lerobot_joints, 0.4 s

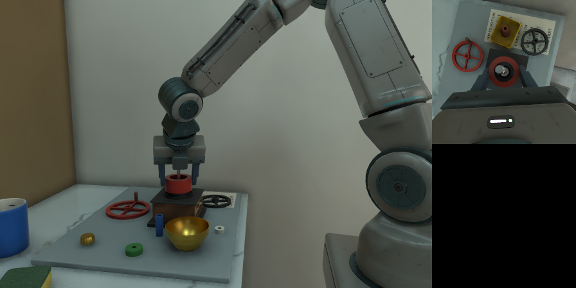R joints 40 21 42 122 -63 47 -69, 509 -132 112, 21 -46 -86, -91 -41 0, 63. Torso joints 488. Camera 258 504 316, 24 -96 -17, -97 -25 1
{"j1.pos": 40.3, "j2.pos": 21.1, "j3.pos": 42.2, "j4.pos": 121.9, "j5.pos": -62.9, "j6.pos": 47.3, "j7.pos": -68.7, "grip.pos": 57, "t1.pos": 487.6}

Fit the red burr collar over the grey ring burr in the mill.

{"j1.pos": 39.2, "j2.pos": 22.6, "j3.pos": 40.9, "j4.pos": 122.6, "j5.pos": -65.5, "j6.pos": 46.5, "j7.pos": -66.0, "grip.pos": 48, "t1.pos": 487.6}
